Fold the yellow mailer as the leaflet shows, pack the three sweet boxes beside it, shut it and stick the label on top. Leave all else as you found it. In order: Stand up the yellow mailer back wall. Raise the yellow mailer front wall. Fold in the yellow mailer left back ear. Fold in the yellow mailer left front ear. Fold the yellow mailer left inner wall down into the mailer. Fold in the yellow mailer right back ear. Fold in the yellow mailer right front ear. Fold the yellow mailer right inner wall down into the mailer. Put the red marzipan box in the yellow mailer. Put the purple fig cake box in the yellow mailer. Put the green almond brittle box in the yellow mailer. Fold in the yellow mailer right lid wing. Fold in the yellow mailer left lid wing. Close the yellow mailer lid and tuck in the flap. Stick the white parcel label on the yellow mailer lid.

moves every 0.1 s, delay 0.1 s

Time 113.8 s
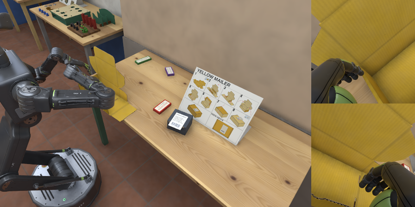C544 R402721509497600504580500560047t515516624i521578626m504578625r487578621l473581609e436677440 L372725550502600492422497437091t515506624i521400625m504399625r488399622l472400604e292724551

R552494481512496512500 L514514469499499509500
R554498487512495511500 L506525473499500504500
R554500491513496511500 L500532478
R555501492513496512500 L498536484500500500500
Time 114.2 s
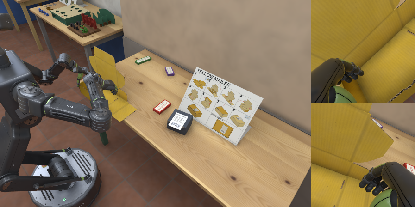C544 R427719501477595523575502566047t515516624i521578626m504578625r487578621l473581609e435673398 L378735536489599491424486437091t515506624i521400625m504399625r488399622l472400604e306727545

R555502493513496512500 L499538491
R552507499514496511500 L500534496
R543518512513496511500 L499525499
R531528524513497511500 L499516501
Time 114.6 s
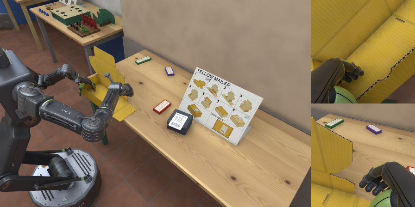C544 R447721501461585537571502571047t515516624i521578626m504578625r487578621l473581609e433673390 L378749533489599491424486437091t515506624i521400625m504399625r488399622l472400604e300730541

R516535533513497511500 L499511501
R505532530511497509500 L498509500
R499518517e499517517
hold
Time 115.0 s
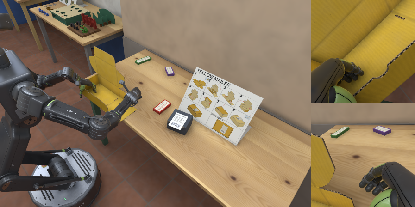C544 R454734513448571548567500574047t515516624i521578626m504578625r487578621l473581609e434685402 L378752533491599493423489437090t515506624i521400625m504402624r488399622l472400604e297731540

Lm501497502
Lm501496502
hold
Lm501495502
hold
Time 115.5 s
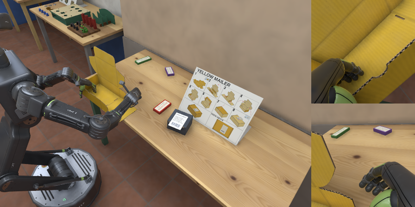C544 R453734513448571548567499574047t515516624i521578626m504578625r487578621l473581609e434686403 L378752533492599494424490436090t515506624i521400625m504402625r488399622l472400604e296731540

hold
R499499502 Lm501494502
R499499503
Lm501493501
Lm501493501
hold
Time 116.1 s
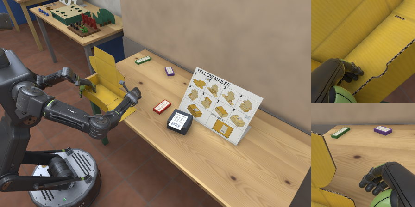C544 R453734514448571548567499574047t515516624i521578626m504578625r487578621l473581609e434686404 L378752533492599494424490436090t515506624i521400625m504402626r488399622l472400604e296731540

R499500501 Lm501492501
R491503507 L497509500
R481507514 L496510499m501492500
R475509518 Lm501491500
R475509517 L497510500
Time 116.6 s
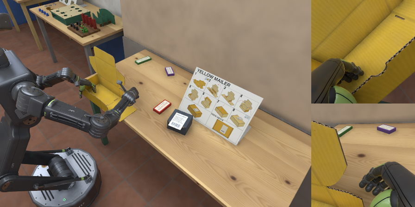C544 R448736517448571548567499574047t515516624i521578626m504578625r487578621l473581609e434686405 L378752533492600494424490436091t515506624i521400625m504400625r488399622l472400604e296731540

R481509506500500499500
R488508491501498498500
R491508483501497497500
R491506483501497497500
